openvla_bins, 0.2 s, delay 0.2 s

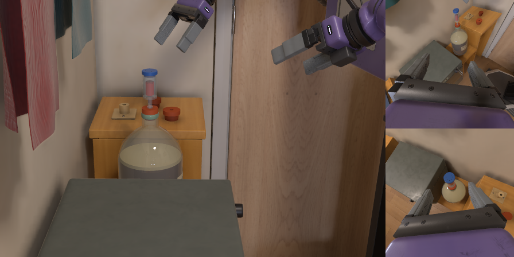R -53 -216 1403, -55 83 -11, -61 -30 74, 86. L 194 -128 1070, -69 33 64, 70 12 70, 94. Camera 583, 2 -93 -36

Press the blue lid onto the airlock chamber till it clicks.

128 128 128 128 128 128 235 128 128 128 128 128 128 255
